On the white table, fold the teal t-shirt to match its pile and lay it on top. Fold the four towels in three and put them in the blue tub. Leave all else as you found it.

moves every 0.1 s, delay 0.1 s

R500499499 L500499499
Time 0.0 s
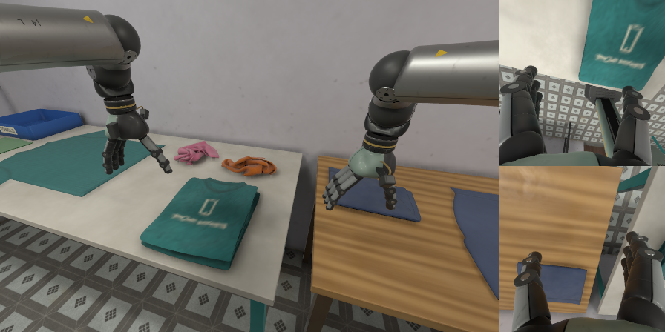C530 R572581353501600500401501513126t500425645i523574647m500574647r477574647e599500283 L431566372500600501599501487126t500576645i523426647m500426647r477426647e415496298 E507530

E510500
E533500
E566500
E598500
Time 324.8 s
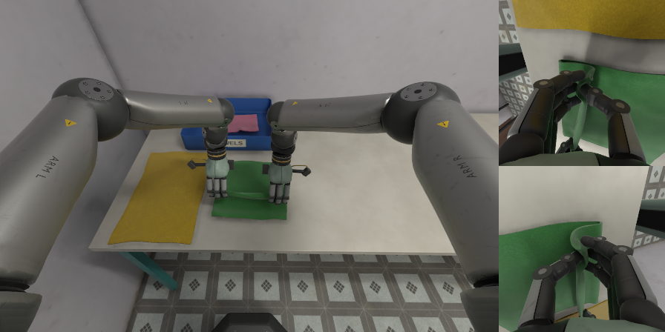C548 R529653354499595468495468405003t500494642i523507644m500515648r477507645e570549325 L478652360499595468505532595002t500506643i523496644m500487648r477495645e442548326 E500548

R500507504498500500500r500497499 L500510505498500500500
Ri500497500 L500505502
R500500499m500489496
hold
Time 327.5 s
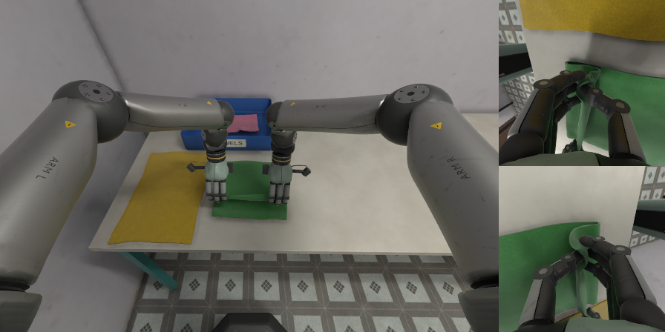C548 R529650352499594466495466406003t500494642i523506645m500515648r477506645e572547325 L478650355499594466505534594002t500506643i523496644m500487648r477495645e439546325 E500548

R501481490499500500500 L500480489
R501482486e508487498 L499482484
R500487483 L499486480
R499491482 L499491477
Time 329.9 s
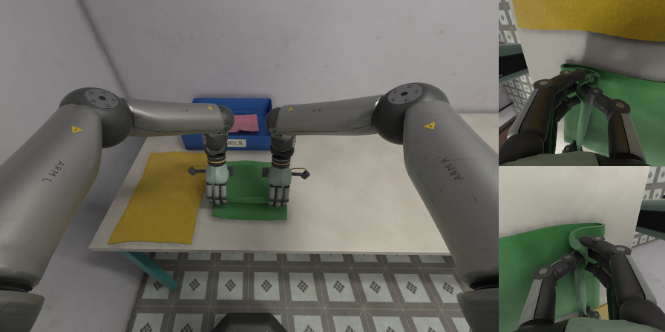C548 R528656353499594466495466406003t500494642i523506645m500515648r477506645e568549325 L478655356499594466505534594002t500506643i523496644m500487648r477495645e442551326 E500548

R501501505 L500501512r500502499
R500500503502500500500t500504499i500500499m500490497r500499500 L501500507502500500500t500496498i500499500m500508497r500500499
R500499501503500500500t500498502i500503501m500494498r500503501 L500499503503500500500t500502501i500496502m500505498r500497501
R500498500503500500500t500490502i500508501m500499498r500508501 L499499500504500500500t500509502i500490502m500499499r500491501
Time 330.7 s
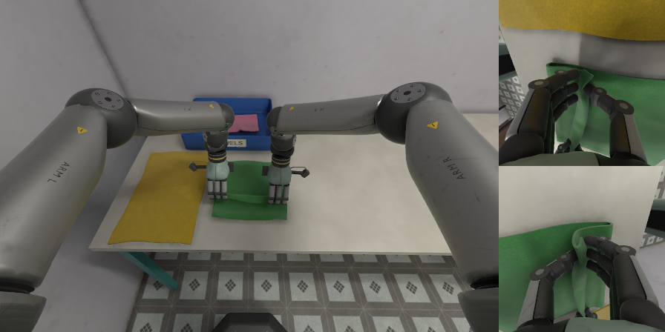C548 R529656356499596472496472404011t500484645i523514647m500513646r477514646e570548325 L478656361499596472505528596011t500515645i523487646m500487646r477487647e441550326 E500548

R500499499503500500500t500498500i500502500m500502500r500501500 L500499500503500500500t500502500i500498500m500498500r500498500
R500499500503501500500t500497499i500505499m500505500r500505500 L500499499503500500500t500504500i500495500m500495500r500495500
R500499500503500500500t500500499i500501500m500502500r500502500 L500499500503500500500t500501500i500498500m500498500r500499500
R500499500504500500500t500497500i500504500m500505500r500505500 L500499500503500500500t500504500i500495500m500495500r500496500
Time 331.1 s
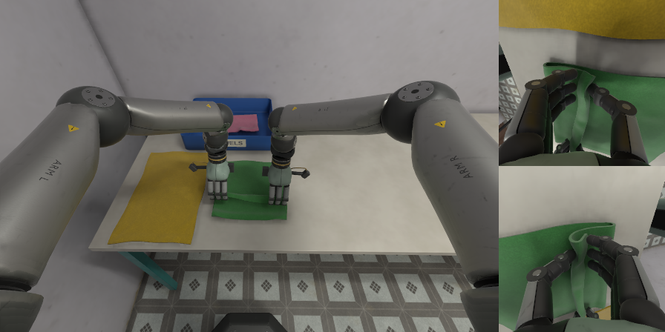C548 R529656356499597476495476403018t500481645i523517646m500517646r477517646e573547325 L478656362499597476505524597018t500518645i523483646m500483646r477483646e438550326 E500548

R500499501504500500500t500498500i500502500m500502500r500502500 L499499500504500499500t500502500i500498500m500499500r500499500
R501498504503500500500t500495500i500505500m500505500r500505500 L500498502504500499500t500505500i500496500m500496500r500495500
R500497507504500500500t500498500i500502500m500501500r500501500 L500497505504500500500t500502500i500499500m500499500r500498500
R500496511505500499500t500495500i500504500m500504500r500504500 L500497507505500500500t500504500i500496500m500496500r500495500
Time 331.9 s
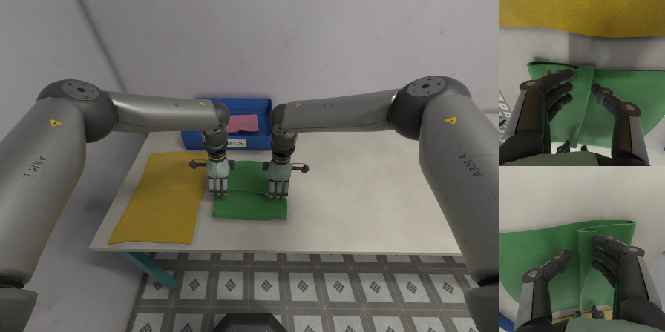C548 R529654365500600491495491401032t500474645i523524647m500524646r477524647e574545324 L478655368499600491505509599030t500524645i523477646m500477647r477477647e434546325 E500548

R501497514506500500500t500498500i500501500m500501500r500501500 L500496509506500499500t500501500i500499500m500499500r500499500
R501497512505500500500t500495500i500504500m500504500r500504500 L500496508506500500500t500505500i500496500m500496500r500496500
R500497509505500499500t500493500i500507500m500507500r500507500 L500497506505500500500t500507500i500493500m500493500r500493500
R500497505t500490500i500510500m500510500r500510500 Lt500510500i500490500m500490500r500490500
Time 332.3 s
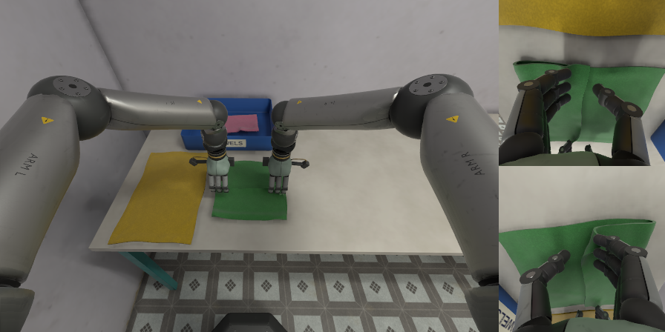C548 R529653371500600499495499400039t500471645i523528647m500528647r477528647e574544324 L478653372500600499505501600037t500528645i523474647m500473647r477473647e432545325 E500548

R500498501501500500500t500491500i500509500m500509500r500509500 Lt500510500i500490500m500490500r500490500
L500499499
hold
hold
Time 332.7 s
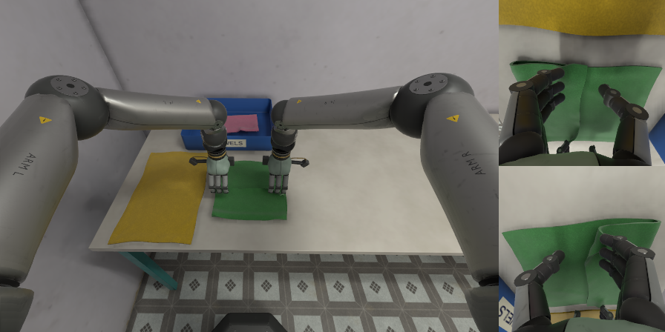C548 R529653372500600500495500400056t500462645i523536647m500536646r477536647e574544324 L478653372500600500505500600056t500537645i523464647m500464647r477464647e432545325 E500548

hold
R501500493
R501500488
R502502485
R502504486
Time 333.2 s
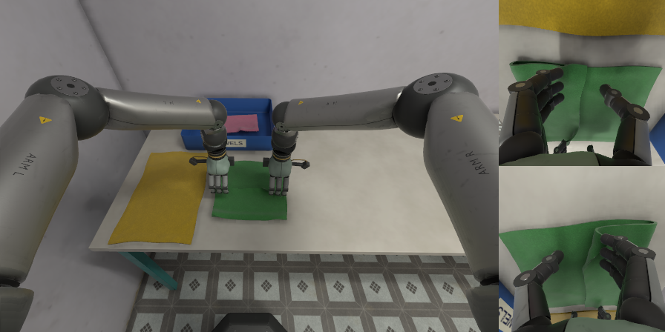C548 R530654369500600500495500400056t500462645i523536647m500536646r477536647e577544324 L478653372500600500505500600056t500538645i523464647m500464647r477464647e432545325 E500548

R501506487
R501508489
R501510491
R501510494
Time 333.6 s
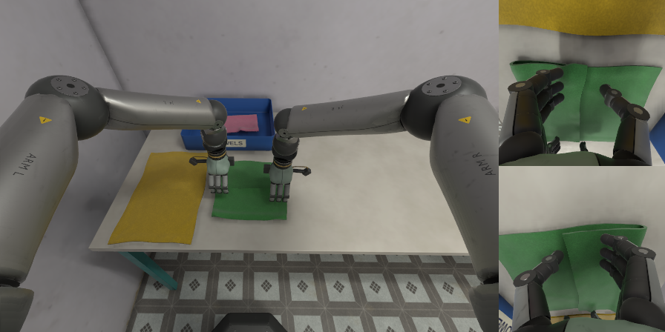C548 R530657364500600500495500400056t500462645i523536647m500536646r477536647e579546324 L478653372500600500505500600057t500538645i523464647m500464647r477464647e432545325 E500548

R501506501
R501502508
R501500512
R501500514
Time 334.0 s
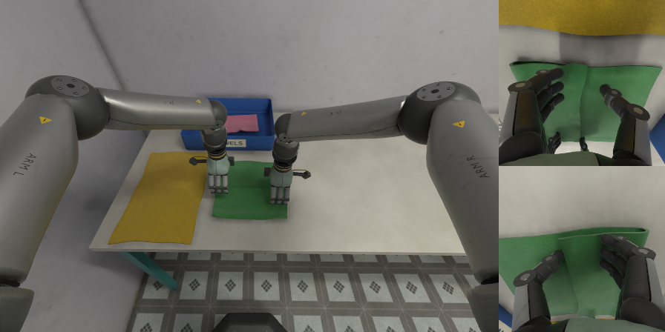C548 R531660366500600500495500400056t500462645i523537647m500536646r477536647e577548324 L478653372500600500505500600057t500538645i523464647m500464647r477464647e432545325 E500548

R501499516
R501499517
R501500518
R501500519
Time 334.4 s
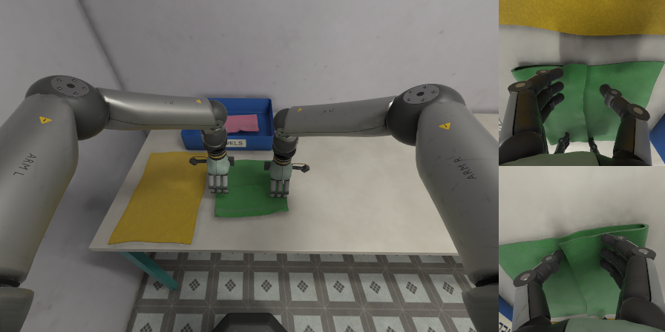C548 R531660373500600499495499400057t500462645i523537647m500537647r477537647e572549325 L478653372500600500505500600057t500538645i523464647m500464647r477464647e432545325 E500548

R501499519 L500499499
R500498518
R500498516
R501497515e484514500
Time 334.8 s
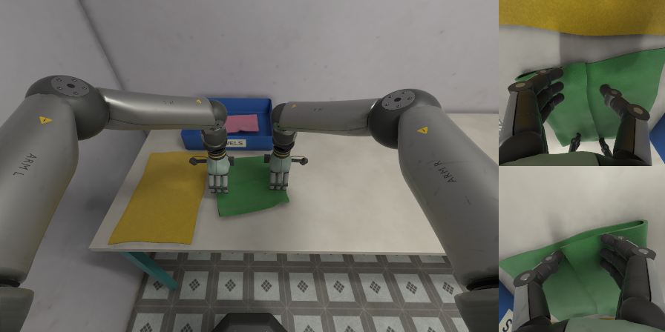C548 R532659382500600499495499400057t500462645i523537647m500537647r477537647e566552325 L478653372500600500505500600057t500538645i523464647m500464647r477464647e432545325 E500548

R501493512e486510500
R501489509
R500486507
R501488505
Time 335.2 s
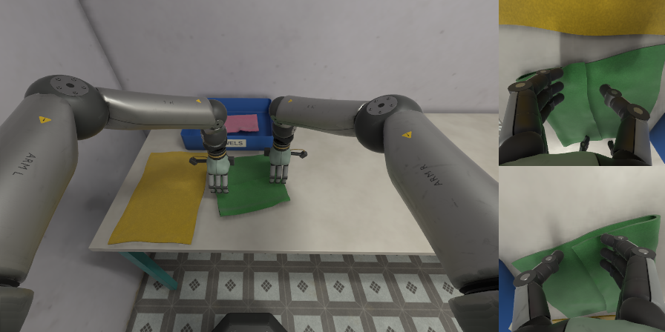C548 R532657387500600499495499400057t500462645i523537647m500537647r477537647e562553325 L478653372500600500505500600057t500538645i523464647m500464647r477464647e432545325 E500548

R501491502
hold
hold
hold
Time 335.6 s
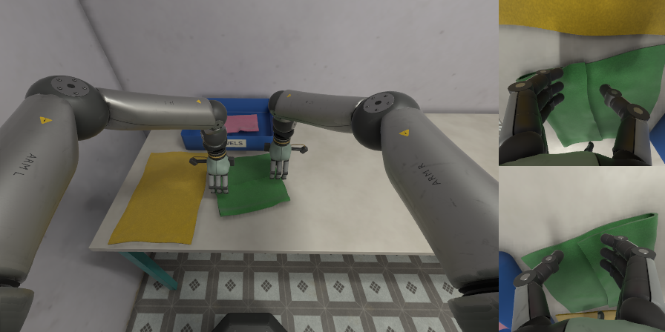C548 R532654389500600500495500400057t500462645i523537647m500537647r477537647e561552325 L478653372500600500505500600057t500538645i523464647m500464647r477464647e432545325 E500548

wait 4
R498499497499496500500 L500501501499495500500
R494500497499492500500 L500502504498491500500
R491502498498490500500 L500504505498490500500
R491504498498490500500e477514498 L500506504498490500500
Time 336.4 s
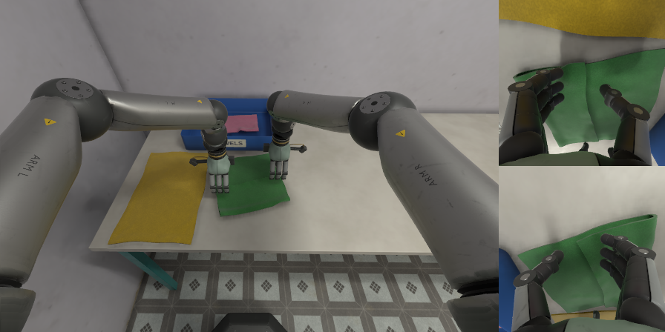C548 R530654389500600498503498400057t500462645i523537647m500537647r477537647e557553325 L478654374500600498497502600057t500538645i523464647m500464647r477464647e434547325 E500548

R491506497498490500500e476518497 L500508503498491500500
R493508496498490500500 L500508502498491500500
R495509497498490500500 L500508501498490500500
R498509497498491500500 L500509500498491500500
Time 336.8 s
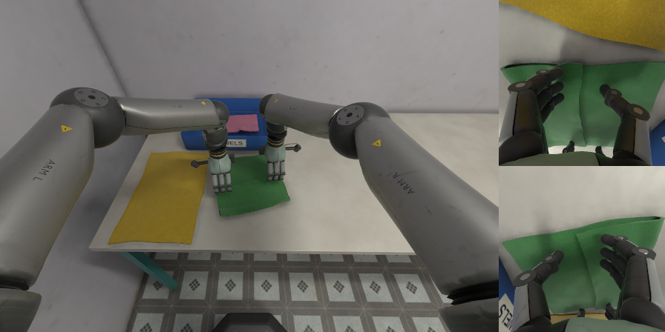C548 R527657388501600495518495402057t500462645i523537647m500537647r477537647e549558324 L478658375501600495482506598057t500538645i523464647m500464647r477464647e437552325 E500548

R499508497499494500500 L500508499499494500500
R500507497 L500506499
R501504493500502500500 L500503498500501500500
R503502490500504500500 L500502497500503500500t500501500
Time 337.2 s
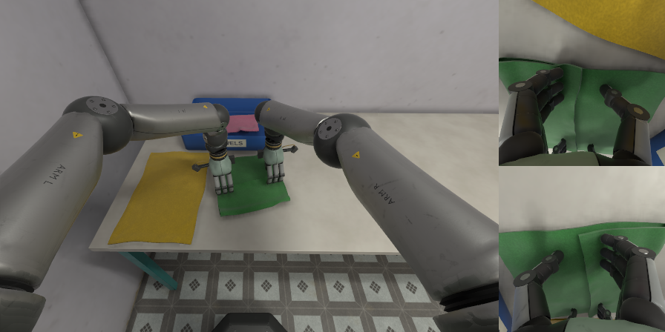C548 R526661389501600494525493403057t500462645i523537647m500537646r477537647e546561324 L479661376502600493476507597056t500538645i523464647m500463647r477464647e439554326 E500548

R504503488499504499500 L500502496500504500500
R505502486499505499500 L501502496500505500500
R505502483499506500500t500501500 L501502495499506500500i500499500
R505502483499506500500 L502502494499507500500
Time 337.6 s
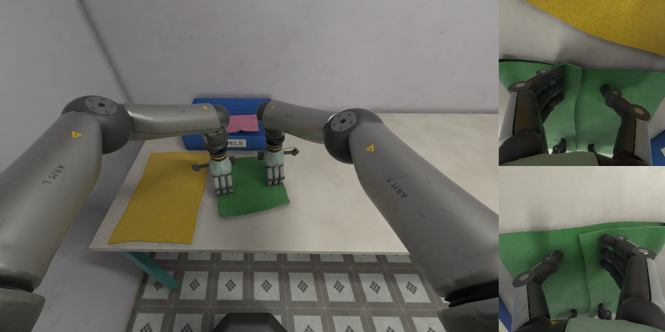C548 R527661385502600494518493402058t500461645i523537647m500537646r477537647e555558325 L479661375501600494481506598057t500538645i523464647m500463647r477464647e439553326 E500548

R505502483499506500500t500502500 L503502494499507500500
R505502483499506500500 L503502494499507500500
R506502483499507500500 L503502494500507500500
R506502483499507500500t500502500 L503502494500506500500
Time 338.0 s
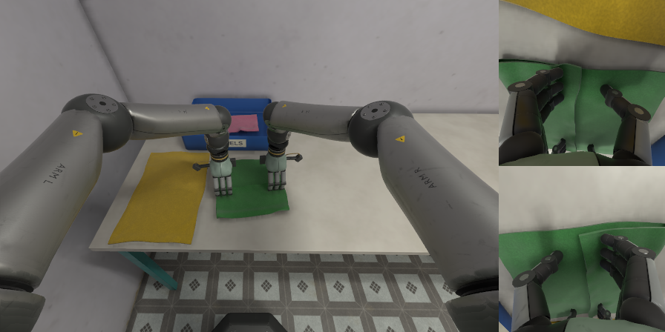C548 R528661379500600494510494401058t500461645i523537647m500537646r477537647e565556326 L480661374500600493491507599057t500539645i523464646m500464647r477464647e439553326 E500548

R505502483499506500500t500503500 L503502494499506500500
R504501484499505499500 L504502494499506500500
R504501487499505499500 L503502495499505499500t500499500
R504500489499504500500t500502501 L502500495499504499500
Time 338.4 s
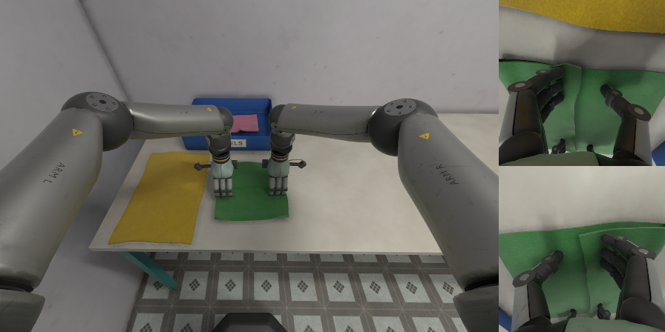C548 R530661373500600494501494400057t500462645i523537647m500537646r477537647e571555325 L481661373500600494499506600057t500539645i523464646m500464646r477464647e439552326 E500548

R502494493r500499500 L501494496500502500500
R501486496500501500500 L501487497
R501481498501501500500 L500481498501501500500
R501481498501500500500t500499500r500501500 L500481498
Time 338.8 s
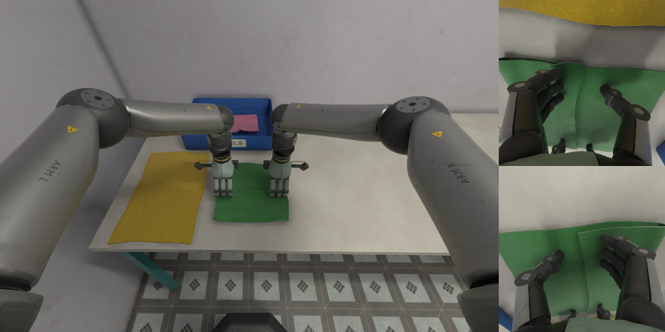C548 R530657371500600494498494400055t500463645i523537647m500537646r477536647e575552324 L481657371500600494502506600057t500538645i523463646m500463647r477464647e437548325 E500548

R500488498501500500500r500501500 L500488499501500500500
hold
L499499499
hold
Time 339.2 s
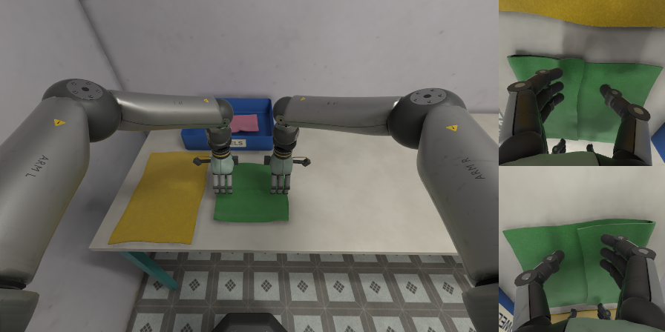C548 R531653371500600495498495400056t500463645i523537647m500537646r477537647e576550324 L481653372500600495502505600057t500538645i523463646m500463647r477464647e436547325 E500548

hold
hold
B503500500
B511499500
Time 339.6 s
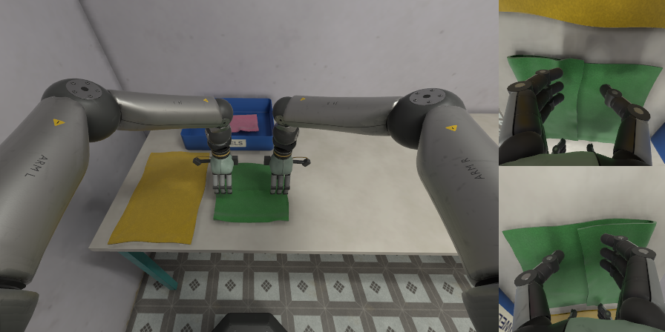C548 R531653371500600495498495400056t500462645i523537647m500537646r477537647e576550325 L481653371500600495502505600057t500538645i523463646m500463647r477464647e436546326 E500548

B522499500
B532498500
B539498500
B541498501
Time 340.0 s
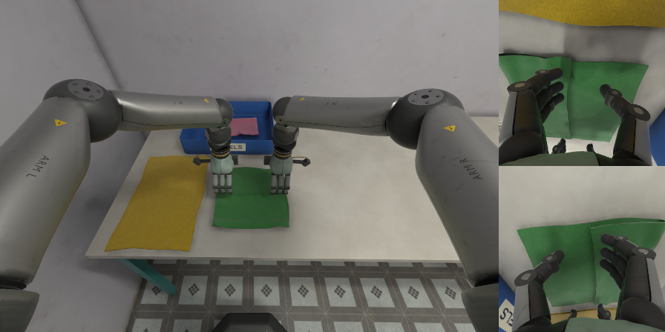C548 R531653372500600495498495400056t500462645i523537647m500537646r477537647e576551328 L481653372500600495502505600057t500538645i523463646m500463647r477464647e437547329 E500548

B539498500
B533498500
B524498500
B513499500
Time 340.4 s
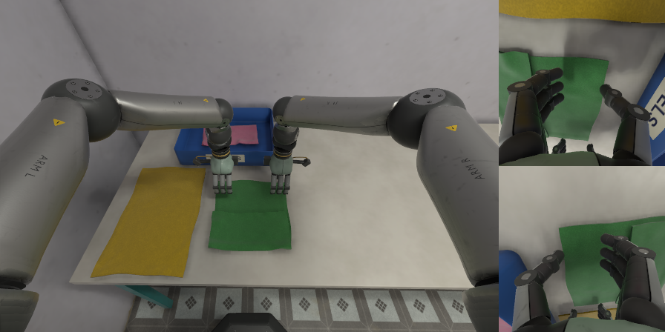C548 R531653370500600495498495400056t500462645i523537647m500537646r477537647e577550324 L481653371500600495502505600057t500538645i523463646m500463647r477464647e436546325 E500548

L500498497
hold
hold
hold
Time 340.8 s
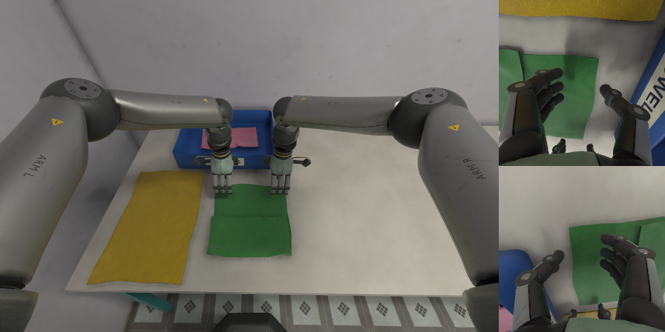C548 R531653370500600495498495400056t500462645i523537647m500537646r477537647e576550324 L481653371500600495502505600057t500538645i523463646m500463647r477464647e436546325 E500548

hold
hold
hold
hold
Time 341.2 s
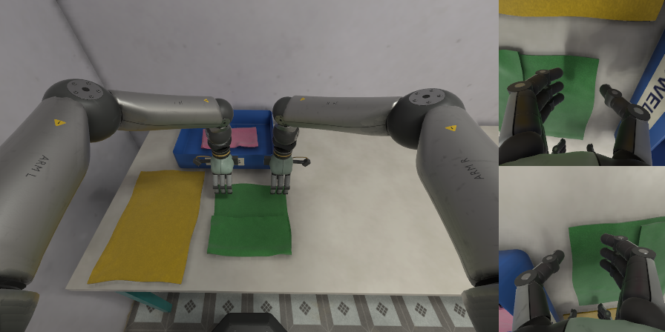C548 R531653371500600495498495400056t500462645i523537647m500537646r477537647e576550324 L481653371500600495502505600057t500538645i523463646m500463647r477464647e436547325 E500548

R501502496 L498502498
R501506495500501500500 L497506499500501500500
R502508495 L496509499
R502509496 L496510499
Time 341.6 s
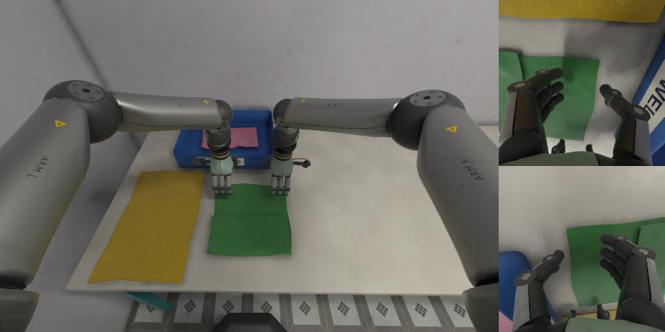C548 R531655370500600495497495400056t500462645i523537647m500537646r477537647e577552324 L481655372500600495503505600057t500538645i523463646m500463647r477464647e436548325 E500548

R502510496 L497510498
R501511496500501500500 L498510498500501500500
R500510496 L499509499
R500507498t500502499i500498500m500498500r500498500 L500507499t500498500i500502500m500502500r500502500
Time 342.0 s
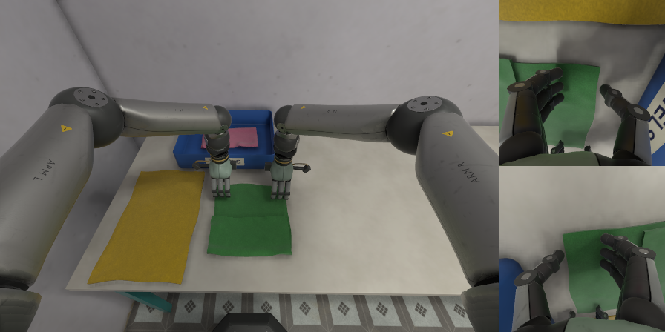C548 R532660368500600494496494400056t500462645i523537647m500537646r477537647e577555324 L479660371500600494504506600057t500538645i523463646m500463647r477464647e437551325 E500548

R500503498t500503499i500499500m500499500r500499500 L500503497i500501500m500501500r500501500
R500501496t500507499i500496500m500497500r500496500 L499501496t500494500i500503500m500503500r500503500
R500501496t500512498i500494499m500494499r500494499 L499501496t500490498i500505499m500505499r500505499
R500501496t500514497i500493499m500493499r500493499 L500501495500500500500t500490498r500505499
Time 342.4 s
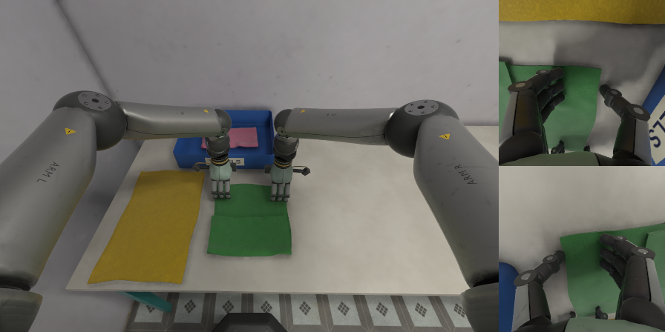C548 R531661368500600495496495400051t500466645i523535647m500535646r477535647e578555324 L479661371500600495504505600054t500536645i523465646m500465647r477465647e436552326 E500548

R500500496t500513497i500492499m500492499r500493499 L500501495t500487497i500507499m500507499r500507499
R500500496t500510498i500493499m500493499r500493499 L499500496t500489498i500507499m500507499r500507499
R500500496t500508499i500493500m500493500r500493500 L499499497t500490499i500507500m500507500r500507500
R500499496i500494500m500494500r500493500 L500499497t500492499i500506500m500506500r500507500
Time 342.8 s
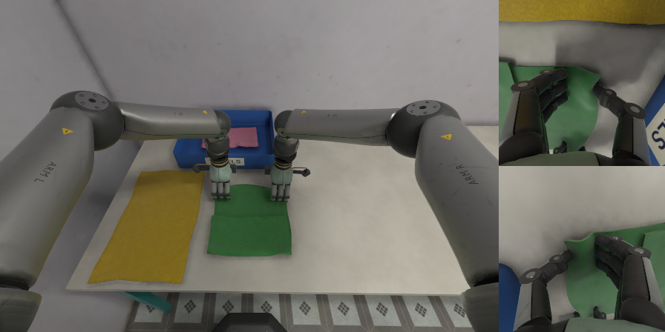C548 R531662367500600495496495400030t500479642i523527645m500527645r477527645e578555324 L479662370500600495504505600034t500524642i523472645m500472645r477472645e435551325 E500548

R500499497t500506500i500494500m500494500r500494500 L500499496t500493499i500506500m500506500r500506500
R500500497t500505499i500494499m500494499r500494499 L500499496t500494499i500506499m500506499r500506499
R500500496t500505499i500494499m500495499r500495499 L500500496t500495499i500506499m500506499r500506499
R500499496t500505499i500495499m500495499r500495499 L500500496t500495499i500506499m500505499r500505499
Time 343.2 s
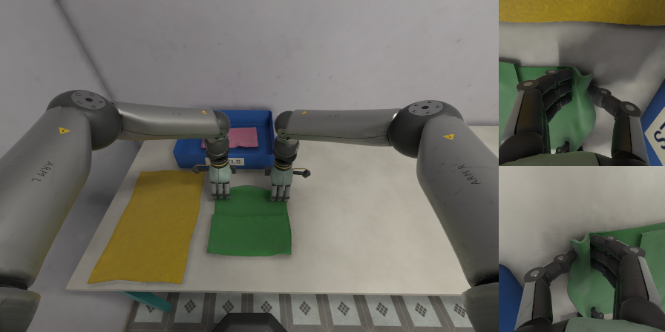C548 R531662365500600494496494400017t500485641i523520645m500520645r477520645e579555324 L479661369500600495504505600020t500516642i523478645m500479645r477479645e434551325 E500548

R500499497i500496500m500496500r500496500 Lm500504500r500504500
R500500497t500504500i500497500m500496500r500496500 L500499497t500496500i500504500m500504500r500504500
R500500496t500503500i500497500m500497500 L500499496i500503500
R500499496t500504500i500497500m500497500r500497500 L500499496t500497500i500503500m500503500r500503500
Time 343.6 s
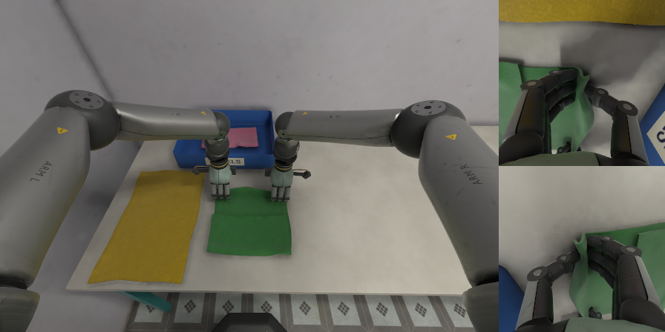C548 R531662364500600495496495400008t500489641i523516645m500516645r477516645e580555324 L479662367500600495504505600011t500512641i523483644m500484645r477484645e433551325 E500548

R500499496i500497500m500497500r500497500 L499500496t500496499i500503500m500503500r500503500
R500500496t500504499i500497500m500497500r500497500 L499500496i500503500m500503500r500503500
R500500496i500497500m500496500r500497500 L499499496t500496499i500503500m500503500r500503500
R500499496t500504499r500497500 L500499496m500503500r500503500
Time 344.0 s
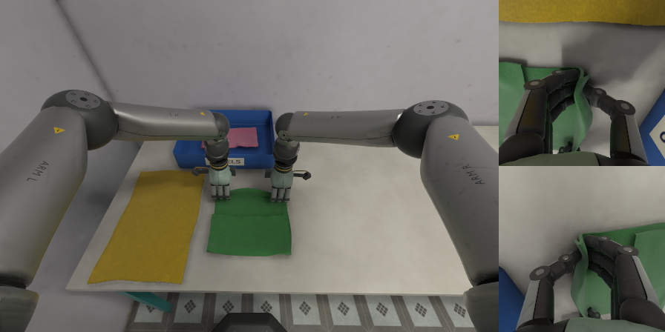C548 R531662363500600495496495400005t500491641i523512644m500514645r477512645e581555323 L479662366500600495504505600006t500510641i523487644m500486645r477487645e432551325 E500548

R500499496i500498500m500496499 L500500496i500502500m500504500
R500500496t500505499i500498500m500495499r500498500 L500500496t500496499i500502500r500502500
Li500502500m500504499
Rt500506498i500498500r500498499 Lt500495499i500502500r500502500
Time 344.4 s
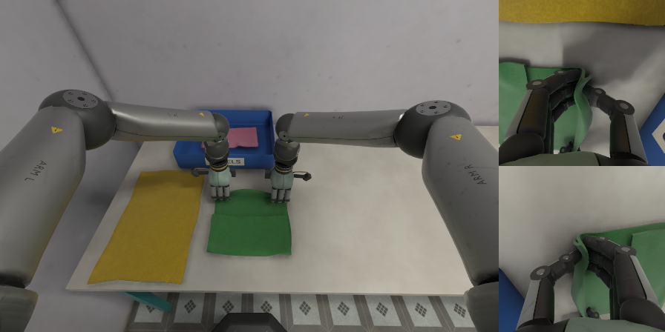C548 R531662362500600495496495400004t500492642i523510644m500514645r477510645e581555323 L479662365500600495504505600004t500509641i523489644m500487645r477490645e432551325 E500548

Rm500494499 Li500502500m500504499
Ri500498500 Lm500505499
Rt500506498r500498500 Lt500494498i500502500r500502500
Li500502500
Rm500493498 Li500503500m500506499
Rt500507497i500498499r500497499 Lr500502499
R500499499501500500500 L499499499t500493497r500503499
R500495497503500500500 L499495497502500500500i500503499m500507498
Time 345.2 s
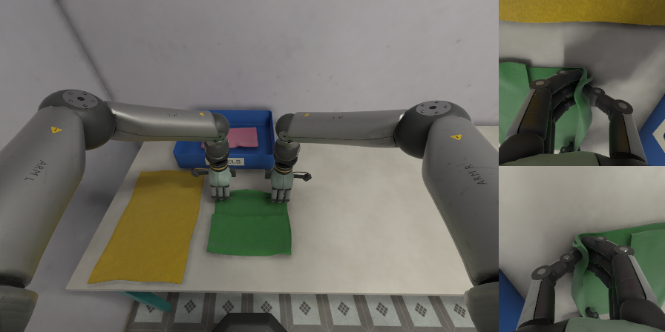C548 R531661362500600495496495400004t500492642i523508645m500514646r477509645e582555323 L479661365500600495504505600004t500509642i523491645m500487646r477492645e432551325 E500548

R500490495504500500500 L499489495504500500500t500493497
R500485492505500500500 L500485492506500500500
R500484491507500500500 L500484491507500500500
R500485489507500499500 L500485489507500500500t500493497
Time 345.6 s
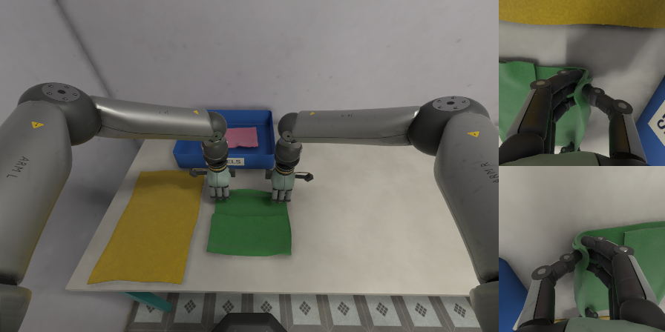C548 R531656359500600503496503400004t500492642i523508644m500514646r477508645e587551322 L479656363500600503504497600004t500509642i523492645m500487646r477493645e426546324 E500548

R500485488507500499500 L500485487507500499500
R500486487507500500500 L499486486507500499500
R500487484508500500500 L499487484508500500500
R500488482508500500500 L500488482508500500500
